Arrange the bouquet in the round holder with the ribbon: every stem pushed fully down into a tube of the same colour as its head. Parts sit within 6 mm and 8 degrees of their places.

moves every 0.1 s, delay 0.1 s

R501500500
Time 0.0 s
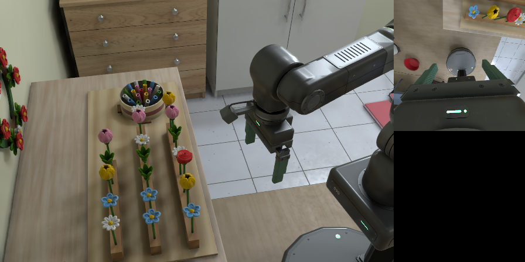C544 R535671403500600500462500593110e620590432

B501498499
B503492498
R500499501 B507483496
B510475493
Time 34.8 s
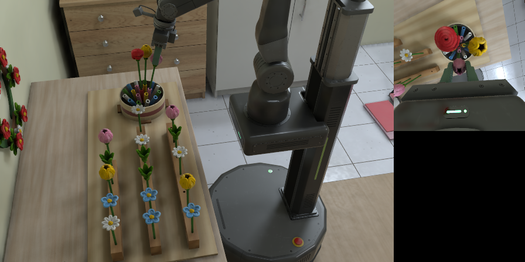C544 R466708548476597496508506600029e556601537

hold
R500500500
hold
hold
hold
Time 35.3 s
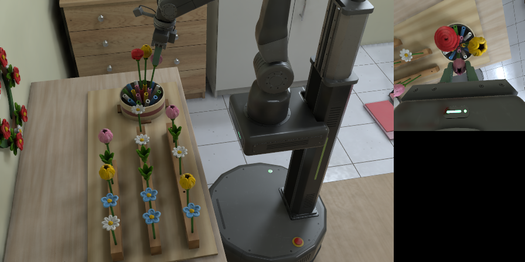C544 R466708548476597496508506600029e556601537

R500500500500500500515
hold
hold
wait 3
R501497500
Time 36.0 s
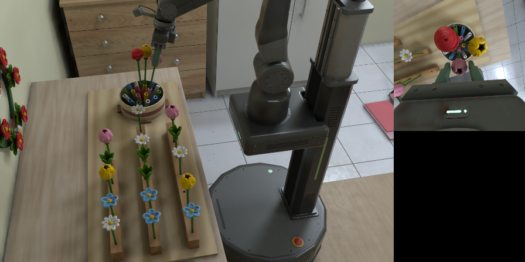C544 R465708548476597496508506600044e556601537

R503488500
R505480500
R507477500
R506477497500500500507
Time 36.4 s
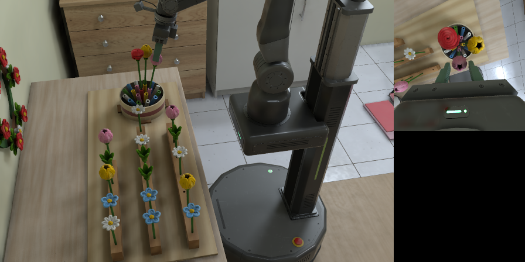C544 R467701548476597496508506600044e562601537

R502480490
R498485479
R493487465
R490489454500499499500
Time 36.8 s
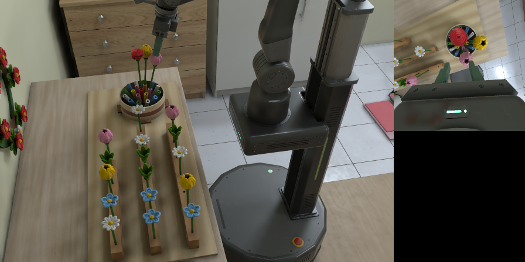C544 R467693540476597497508505600051e566601538

R489492448500497498500
R489495447501497498500
R489498446500497498500
R488501446500496498500
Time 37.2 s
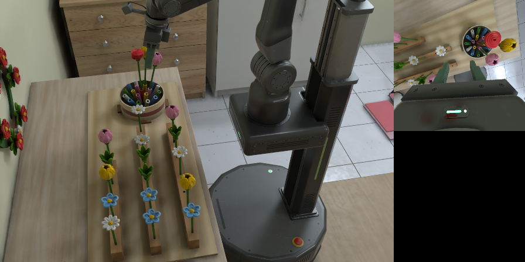C544 R462691517479598497504504600051e559601536

R488504447500496497500
R488505447500496497500
R488506447500495497500
R488507447500495497500
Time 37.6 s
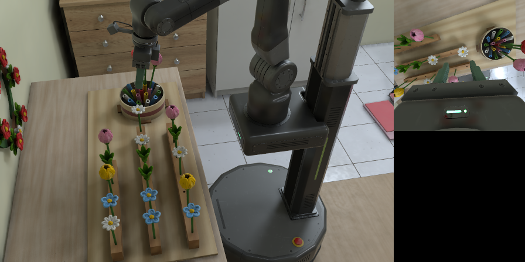C544 R457693494484599497498503600051e547602528

R488508448500496497500
R488508449501496497500
R488509449501495497500
R488509448500495497500
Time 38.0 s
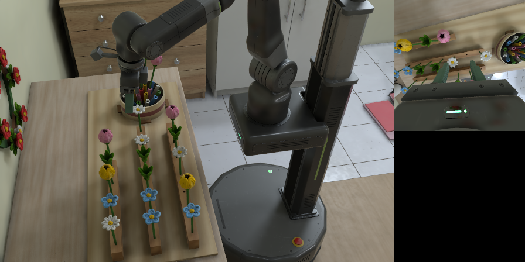C544 R451697471488599498492501600051e534607514

R488509449500495497500
R488508449500494497500
R488508449501494497500
R488507451501494496500
